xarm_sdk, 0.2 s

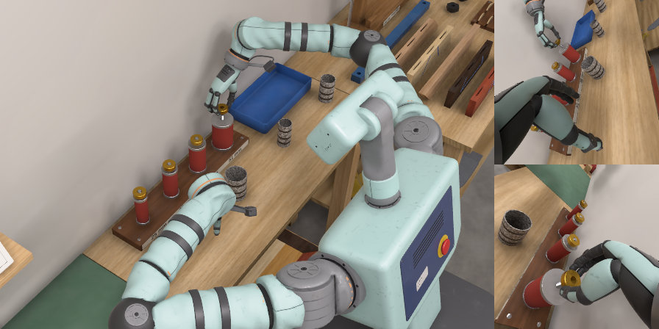R 619 -199 153, 0 0 -100, 26 97 0, 26, tips 13 20 104, 18 58 105, 4 59 105. L 419 102 162, 0 0 -100, -65 76 0, 69, tips 12 2 104, 18 -80 106, 3 -80 106. Base. Camera -168 884 1350, 38 -58 -72, -82 -57 3
right.set_servo_cartesian([618.9, -199.1, 153.2, -179.9, 0.0, 165.1])
right.set_gripper_position(271)
right.move_thumb(12.8, 20.3, 104.1)
right.move_index(17.6, 58.2, 105.1)
right.move_middle(3.7, 59.0, 105.1)
left.set_servo_cartesian([418.8, 102.2, 161.8, -179.9, 0.1, -139.6])
left.set_gripper_position(730)
left.move_thumb(12.4, 2.0, 104.3)
left.move_index(17.8, -79.7, 105.7)
left.move_middle(3.2, -80.0, 105.5)
base.move(0.0, 0.0, 0.0)

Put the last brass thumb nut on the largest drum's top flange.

right.set_servo_cartesian([618.5, -199.1, 151.5, -180.4, 0.7, 165.1])
right.set_gripper_position(117)
right.move_thumb(13.7, 31.6, 101.6)
right.move_index(17.0, 50.5, 103.4)
right.move_middle(3.5, 54.9, 103.9)
left.set_servo_cartesian([418.7, 102.3, 161.8, -179.9, 0.1, -139.6])
left.move_thumb(12.4, 1.9, 104.4)
left.move_index(17.8, -79.9, 105.6)
left.move_middle(3.3, -79.8, 105.5)
